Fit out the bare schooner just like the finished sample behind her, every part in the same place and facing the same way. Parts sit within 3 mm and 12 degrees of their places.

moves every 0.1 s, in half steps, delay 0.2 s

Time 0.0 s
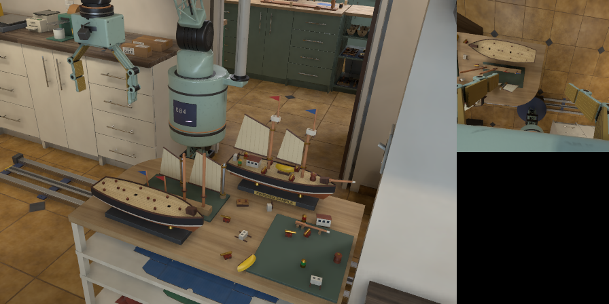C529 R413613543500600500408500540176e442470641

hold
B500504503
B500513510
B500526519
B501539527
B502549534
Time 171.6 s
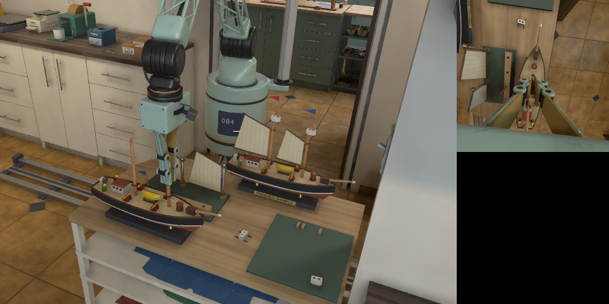C529 R464653498500600500458500409008e487495587

hold
R500500500500500500510
hold
hold
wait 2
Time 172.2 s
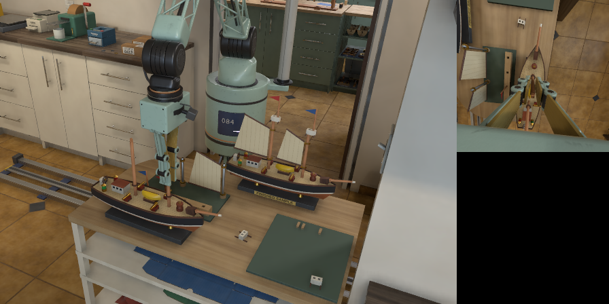C529 R464653498500600500458500409018e487495588

hold
hold
R500480500500500500505
R500458500
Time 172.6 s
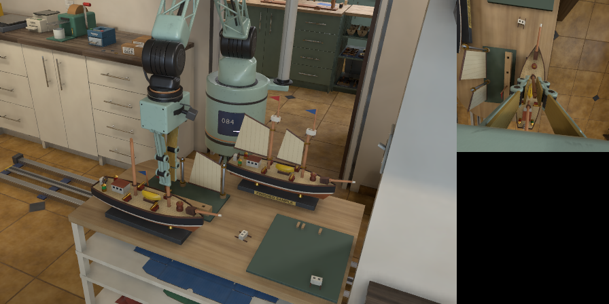C529 R464653498500600500458500409018e487495588

R501436502
R500426500
R500414500
R503408503502506499500
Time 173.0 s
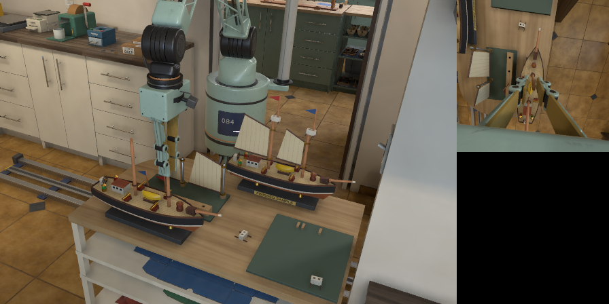C529 R464640498500600499458499409023e488490593

R515416520502526499500
R528434539502550499500
R536464551502562499500
R536494551502564499500
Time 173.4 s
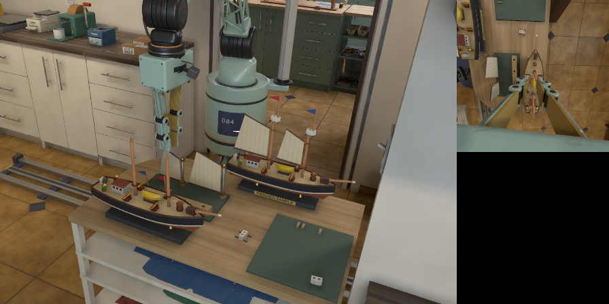C529 R466624501500600499445499416023e491483600

R534510546502566499500
R530512540504566499500
R525512538504564499500
R521514531504564499500
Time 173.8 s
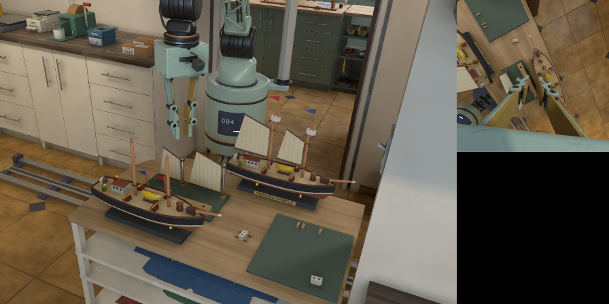C529 R475622513499600499409499459023e496474611

R521512531502566499500
R520512529502564499500
R520512527501564497500
R519514525501564497500
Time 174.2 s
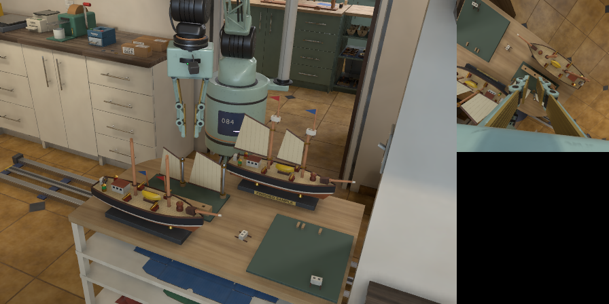C529 R479625520499600500400499508023e499472614

R520514527502566499500
R519514525502564499500
R519516525502564499500
R518516528499564498500
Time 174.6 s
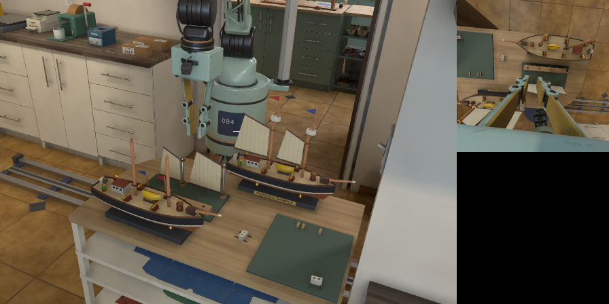C529 R483629526500600501417499556023e500470616

R520516527499566498500
R520518527502566499500
R520522529502564499500
R521524531499564498500
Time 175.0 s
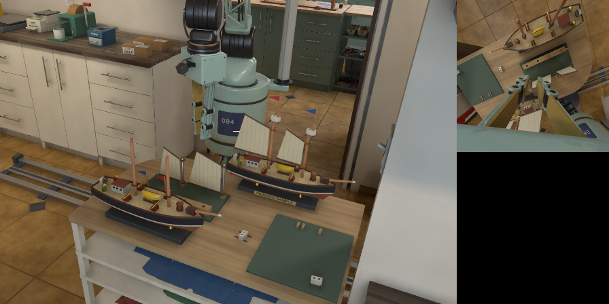C529 R487633532500600500455500589023e502469618

R523526532499564498500
R526534533502564499500
R527542535502560499500
R524548534500552500500
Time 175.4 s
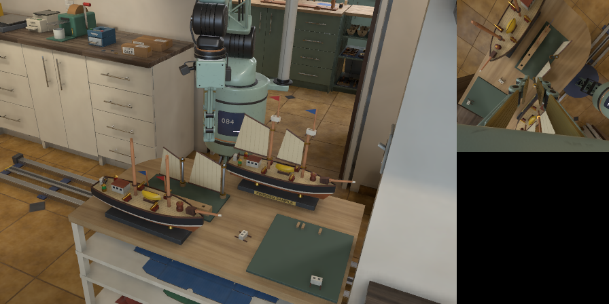C529 R492639539501600500503500600023e504468619

R517548526499542498500
R511546515499532498500
R504536507502518499500
R503522501502508499500
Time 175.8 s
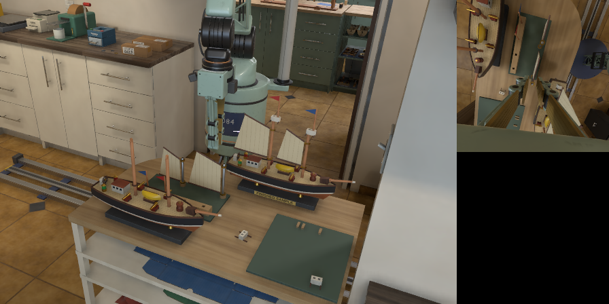C529 R496648544501600499534500594023e505469616

R501512502
R501508502
R500504500
hold
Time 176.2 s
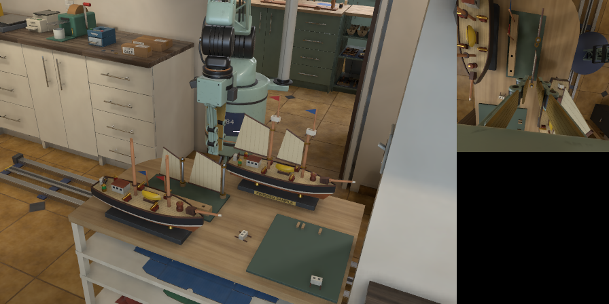C529 R497653545501600500540499592023e505472612

hold
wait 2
R500530500498502501500
R502558499
R502562499499500498500
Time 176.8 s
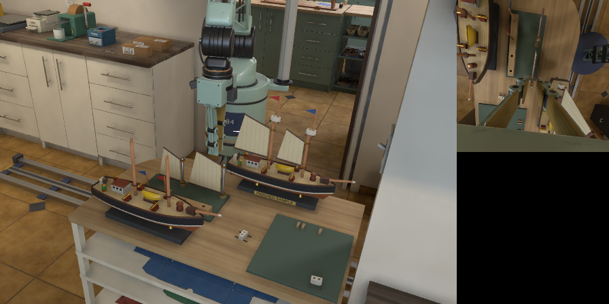C529 R497656545501600500541500591023e504473610

R501542502
R500528500
R502522499498500501500
R500514500
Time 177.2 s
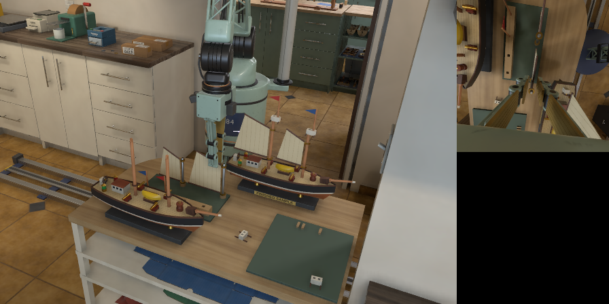C529 R497666545502600500541499591023e503479603

R500508500
R500504500
hold
hold
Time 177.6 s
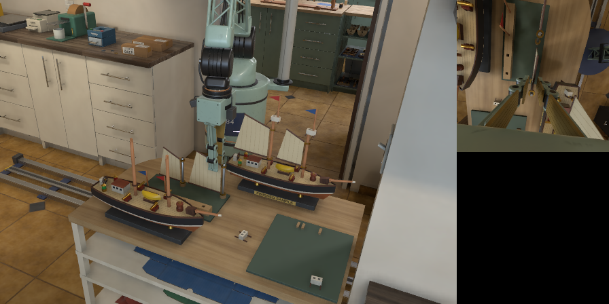C529 R497669545501600499541500591023e503480601

hold
hold
R500500500500500500477
hold
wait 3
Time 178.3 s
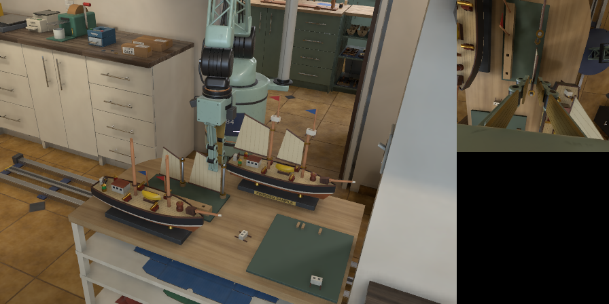C529 R497669545501600499541500591020e503480601

hold
hold
hold
R500478500
R500452500
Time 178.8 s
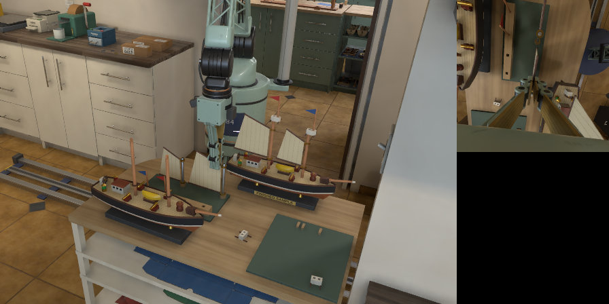C529 R497669545501600499541500591002e503480601

R501430502
R500424500
R500418500
R499420498
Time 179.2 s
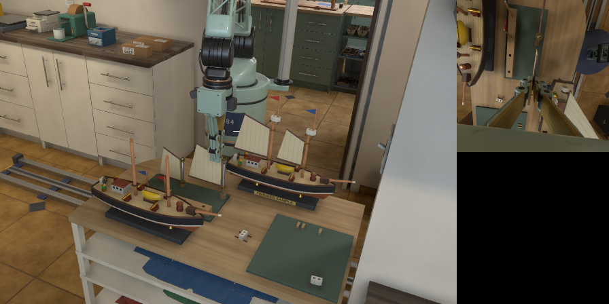C529 R497657545501600498541501591002e504472612

R499432498
R500448500
R499464498
R500478500
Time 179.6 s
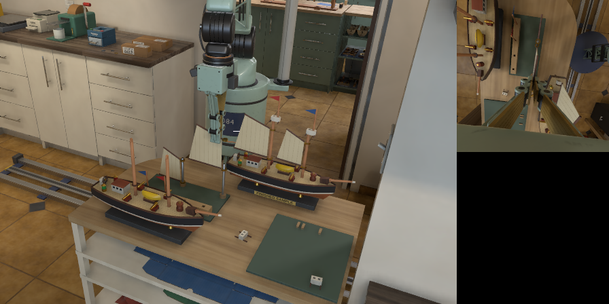C529 R497641545501600498541501591002e506466623

R500488500
R500494500
hold
hold
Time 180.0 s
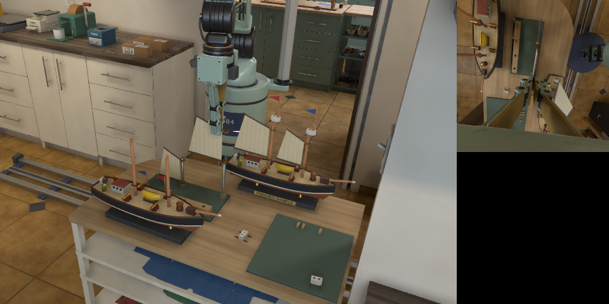C529 R497636545501600499541500591002e506464625

R500498500
hold
hold
hold
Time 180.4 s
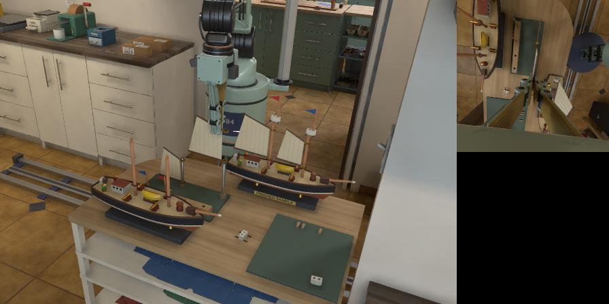C529 R497636545501600499541500591002e506464625

R480488492
R458476482
R439464476
R427460472
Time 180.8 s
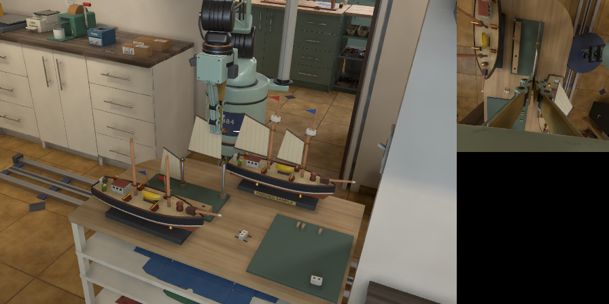C529 R494634544501600499541501591002e504464625

R418452468
R412450464501502504500
R412448464
R410448463
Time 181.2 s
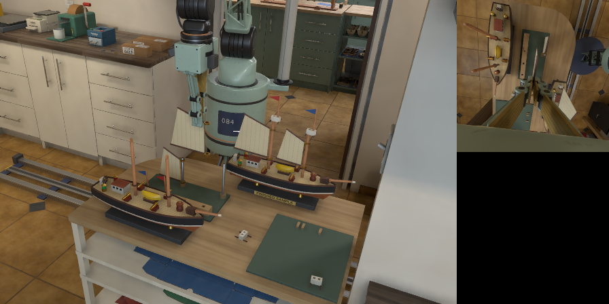C529 R478624537503600499541499591002e496465626

R410448463
R410448463499502504500
R410450463
R410452465
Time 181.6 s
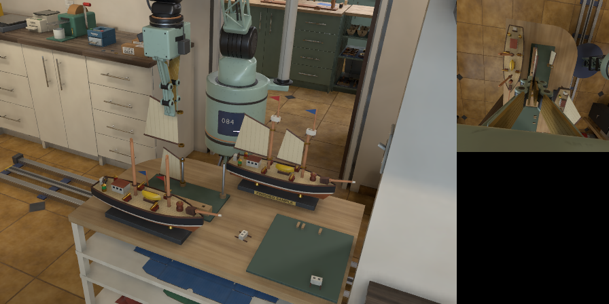C529 R458612528502600500541499591002e488467624

R414454463
R422460467
R432468472499502504500
R444476479
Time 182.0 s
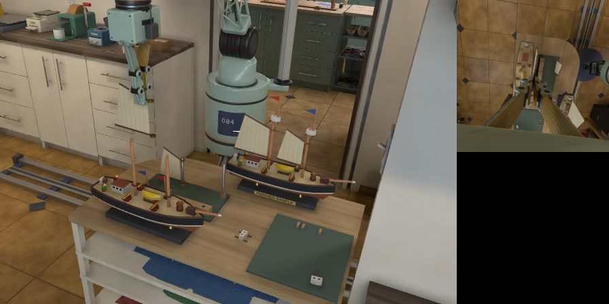C529 R439602520502600500542499591002e480472620

R461486484
R475492489
R487498494
R494502496
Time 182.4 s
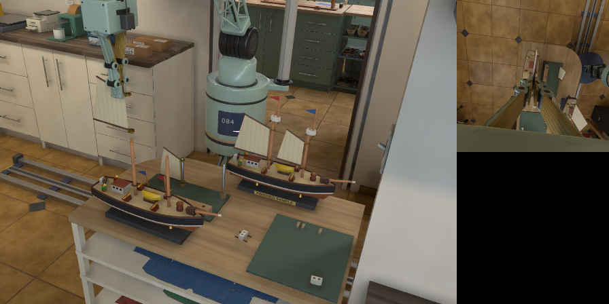C529 R428597516501600500543499590002e475475617

R497502499
hold
hold
hold
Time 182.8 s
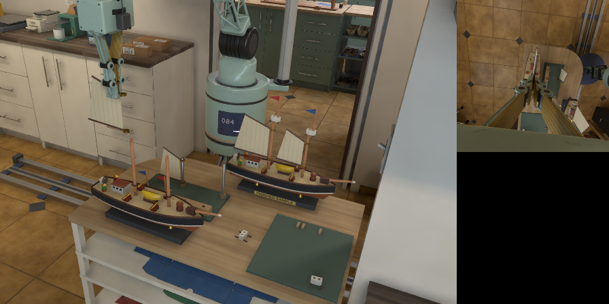C529 R427597515500600500543500590002e475475616

hold
R502502499
R507502496
R509504495
R509504495
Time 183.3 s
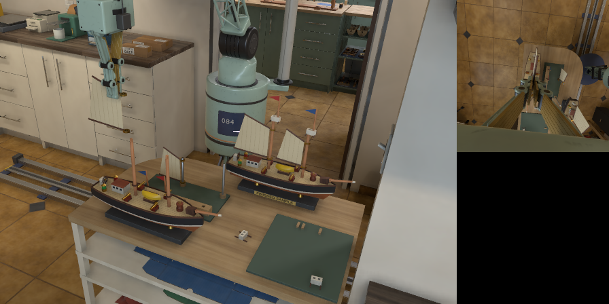C529 R427597515500600500543500590002e475475616

R509506495
R508506497
R506508498
R504508499
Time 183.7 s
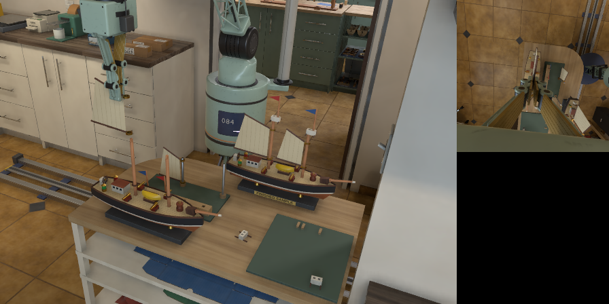C529 R429598514500600500543500590002e476475615

R504508499
R504508499
R502508499
R500510500
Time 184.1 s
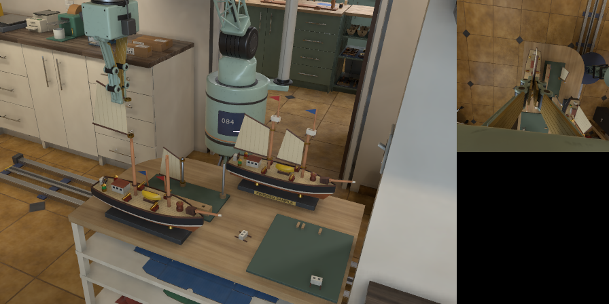C529 R430600514500600500543500590002e476476615

R500510500
R500508500
R500508500
R500508500
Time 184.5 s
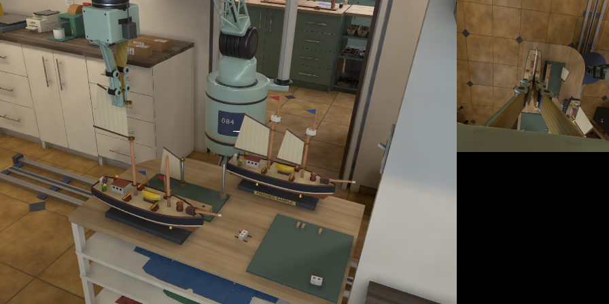C529 R430602514500600500543500590002e476476614

R500510500
R500510500
R500508500
R500508500
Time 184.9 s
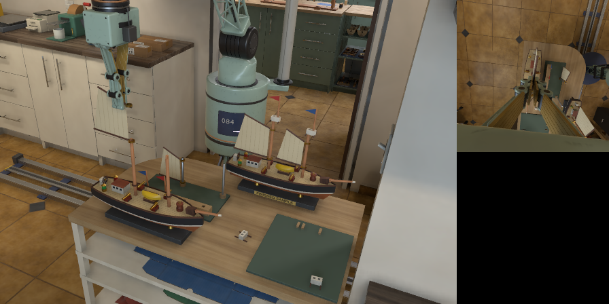C529 R430604514500600500543500590002e476477614

R500506500
R500504500
hold
hold
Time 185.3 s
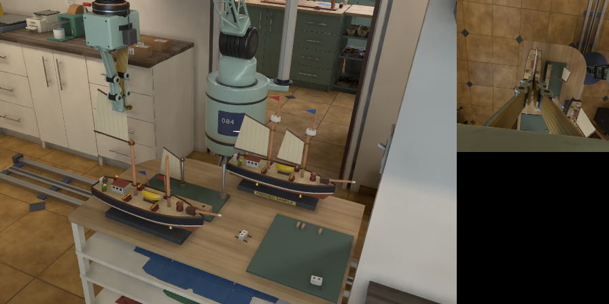C529 R430606514500600500543500590002e476477613

R500544500
R498586501
R497592499
R501564504
R501542502
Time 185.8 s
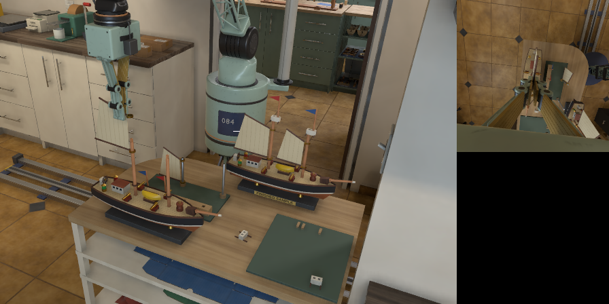C529 R430615513500600500543500590002e474480610

R500532500
R500520500
R500510500
R500506500
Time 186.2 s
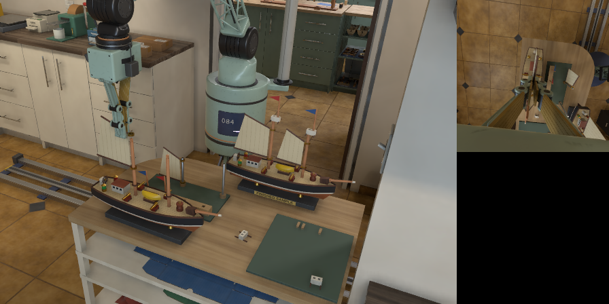C529 R430627514500600500543500590002e473483607

hold
hold
hold
hold
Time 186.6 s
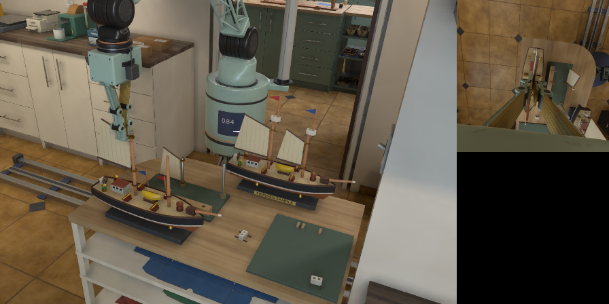C529 R430628514500600500543500590002e472483606

R500504500
R500506500
R500510500
R500510500
R500512500
R500512500
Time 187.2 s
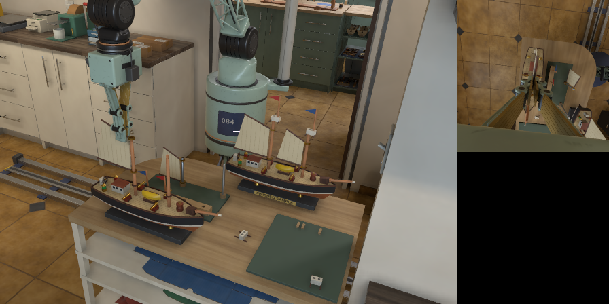C529 R430630514500600500543500590002e472484606

R500512500
R500510500
R500510500
R500510500
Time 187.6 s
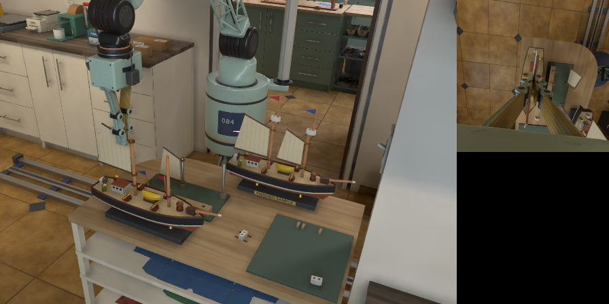C529 R430632514500600500543500590002e472485605

R500510500
R500510500
R500510500
R499510498
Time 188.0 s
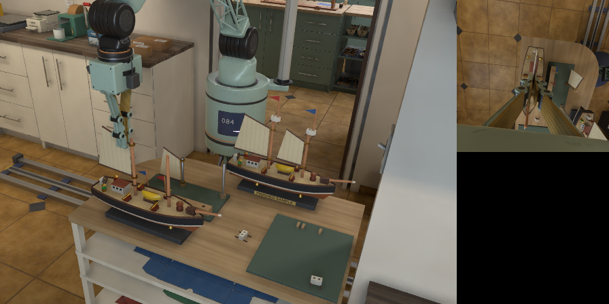C529 R430635514500600500543500590002e471486604

R500510500
R500512500
R500512500
R500510500
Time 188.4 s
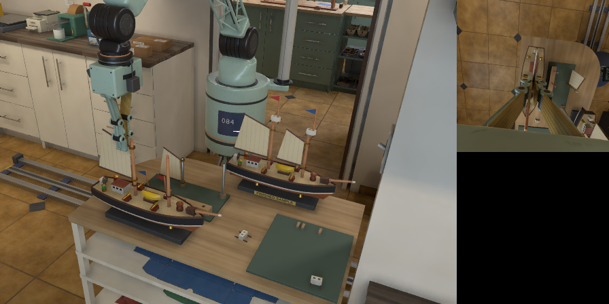C529 R430637514500600500543500590002e471486603

R500510500
R500510500
hold
hold
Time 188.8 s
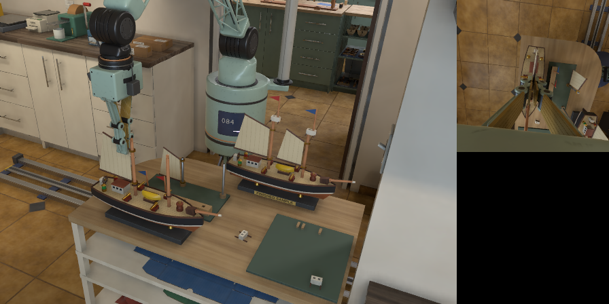C529 R430639514500600500543500590002e470487602

hold
R500502500
hold
hold
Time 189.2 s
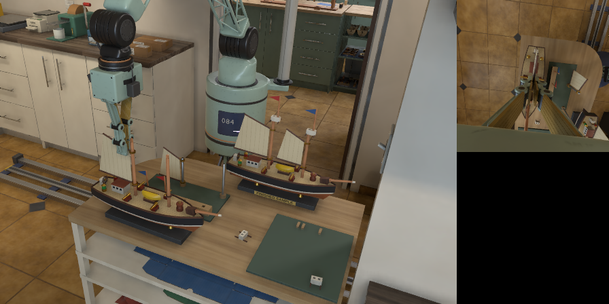C529 R430640514500600500543500590002e470488602

hold
R500500500500500500510
R500500500500500500507
hold
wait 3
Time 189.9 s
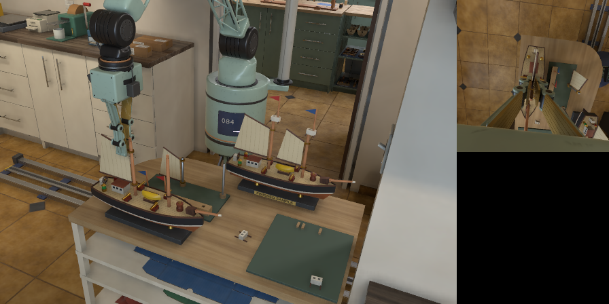C529 R430640514500600500543500590013e470488602

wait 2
R500476500500500500510
R500448500
R501424502
R501418504
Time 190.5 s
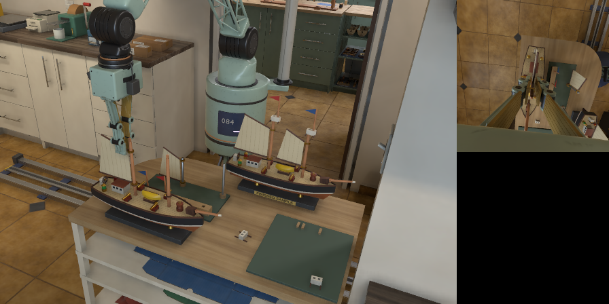C529 R430637514500600500543500590017e471487603

R517426526
R534446550
R549484570
R554520579
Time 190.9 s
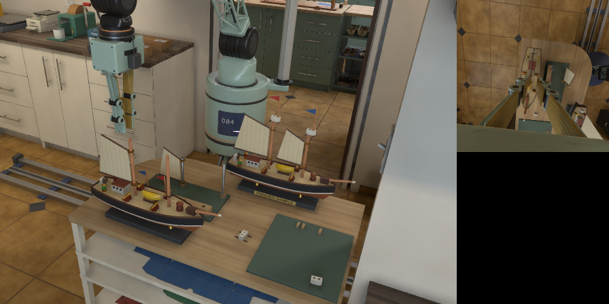C529 R433620518500600499543501590023e475479611

R554542581503498497500
R554548579
R551554576
R550558574503498497500
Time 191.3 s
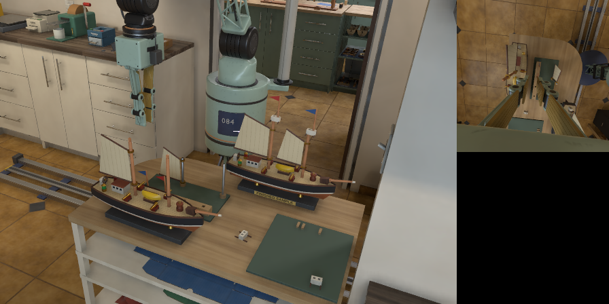C529 R445627537500600499542501591023e482469623

R549562570
R546566567
R539568559
R530568547
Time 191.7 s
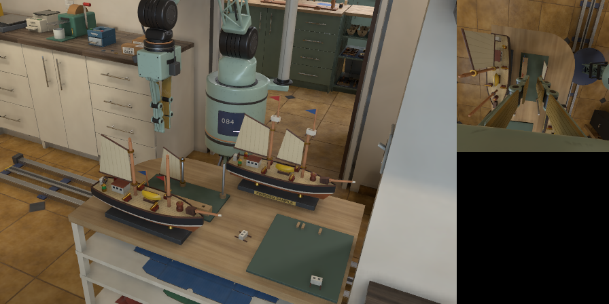C529 R455639551501600499541501591023e484467626

R521562531
R513552519
R507538508
R503524501500498500500
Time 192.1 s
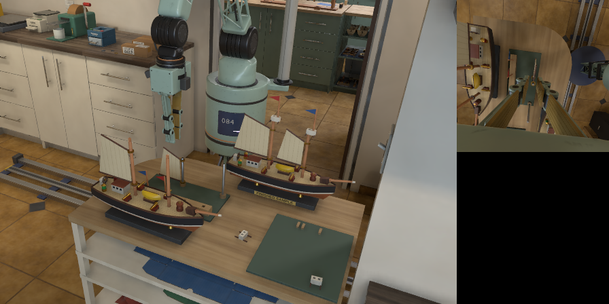C529 R461653561501600500541500591023e484469622

R501514502
R501508502
R500504500
hold
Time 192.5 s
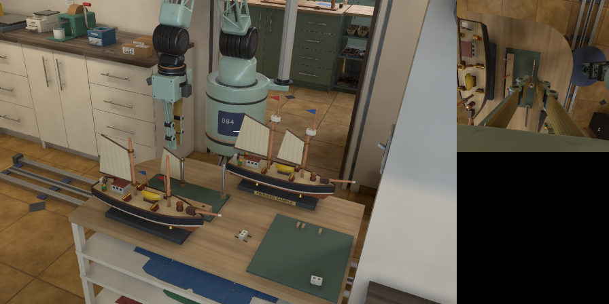C529 R461658561501600500540500592023e483472618

hold
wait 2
R500530500
R500558500
R499562496499502498500
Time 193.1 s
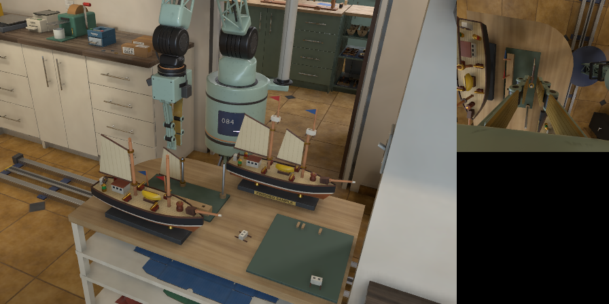C529 R461661561501600500540500592023e482474616

R500542500
R500528500
R502522499
R500512500
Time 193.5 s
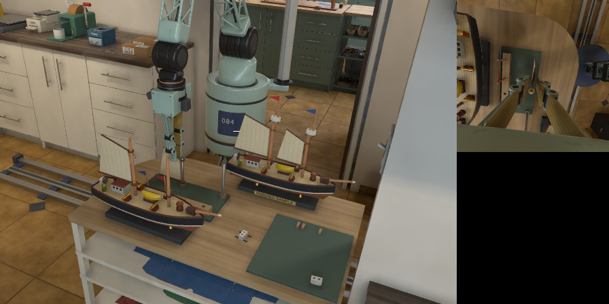C529 R461672561502600500541499591023e478480608

R500508500
hold
hold
R500500500
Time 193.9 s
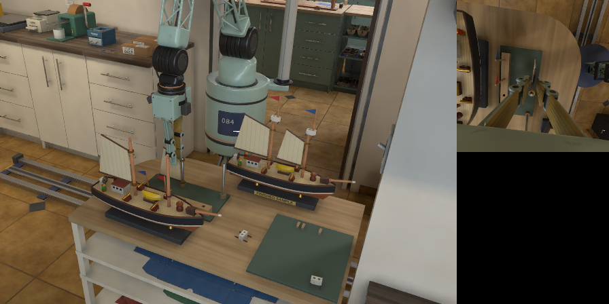C529 R461674561502600500541500591023e478481606

hold
hold
R500500500500500500477
hold
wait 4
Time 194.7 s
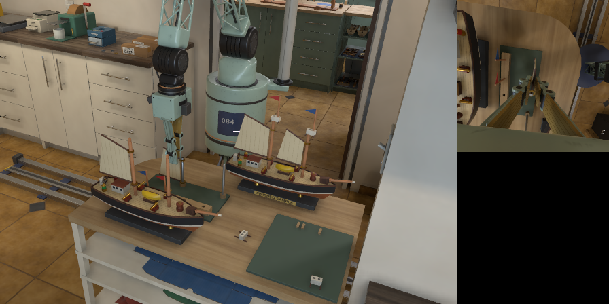C529 R461674561502600499541500591004e478481606

hold
hold
R500474500
R500444500
R501420502
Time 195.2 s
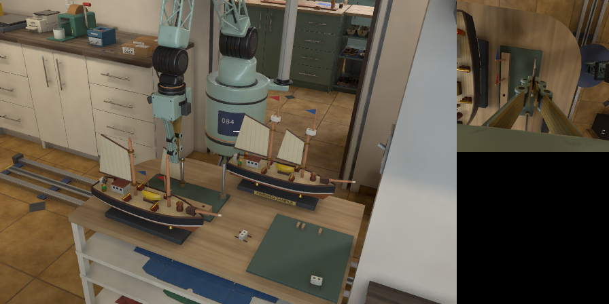C529 R461673561502600499541500591002e478481606

R499414498
R499418498
R500432500
R500452500
